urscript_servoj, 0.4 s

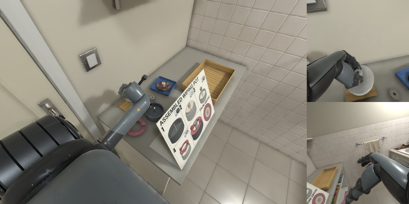R joints -21 49 32 127 -105 49 -135, 485 -295 379, 45 65 -61, 88 -44 18, 96, tips 17 -13 122, 29 106 124, 6 107 125, -18 107 121. L joints -9 18 3 109 -23 -80 108, 478 485 123, 48 7 -87, 14 -99 0, 16, tips 17 -32 123, 25 -64 124, 6 -65 124, -13 -42 57. Torso joints 744. Base. Head 38 49. Camera 112 47 695, 51 40 -76, 61 -79 0
servoj([-0.3714, 0.8633, 0.5596, 2.2152, -1.8364, 0.8487, -2.3649]) # right
rq_move(0) # right
set_thumb([0.017, -0.013, 0.122]) # right
set_index([0.029, 0.106, 0.124]) # right
set_middle([0.006, 0.107, 0.125]) # right
set_ring([-0.018, 0.107, 0.121]) # right
servoj([-0.1575, 0.3063, 0.0549, 1.9016, -0.4016, -1.4002, 1.8853]) # left
rq_move(212) # left
set_thumb([0.017, -0.032, 0.123]) # left
set_index([0.025, -0.064, 0.124]) # left
set_middle([0.006, -0.065, 0.124]) # left
set_ring([-0.013, -0.042, 0.057]) # left
set_torso([0.744])
set_base([0.000, 0.000, 0.0000])
set_head([0.6594, 0.8618])

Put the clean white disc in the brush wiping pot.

servoj([-0.3702, 0.8644, 0.5600, 2.2143, -1.8361, 0.8497, -2.3641]) # right
servoj([-0.2812, 0.4242, -0.0395, 2.0496, -0.1760, -1.1717, 1.6132]) # left
rq_move(252) # left
set_thumb([0.020, -0.057, 0.113]) # left
set_index([0.024, -0.051, 0.120]) # left
set_middle([0.006, -0.052, 0.118]) # left
set_base([0.000, 0.000, 0.0003])
